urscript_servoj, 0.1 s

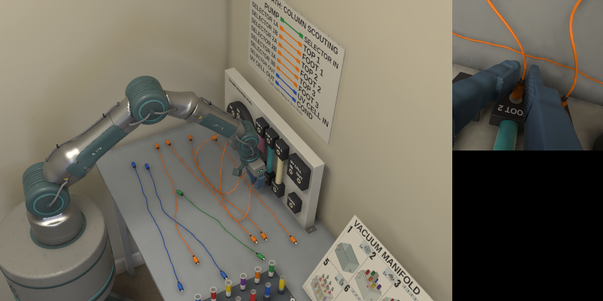R joints 17 48 85 3 35 -12, 686 -189 58, 21 -3 -98, 13 99 0, 12. Torso joints 161. Base. Camera -201 -1169 1451, 44 58 -69, 79 -61 0
servoj([0.2934, 0.8402, 1.4817, 0.0584, 0.6080, -0.2097])
rq_move(222)
set_torso([0.161])
set_base([0.000, 0.000, 0.0000])

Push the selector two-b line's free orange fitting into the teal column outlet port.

servoj([0.2911, 0.8667, 1.4227, 0.0526, 0.6512, -0.2025])
rq_move(255)
set_base([0.000, 0.000, 0.0002])
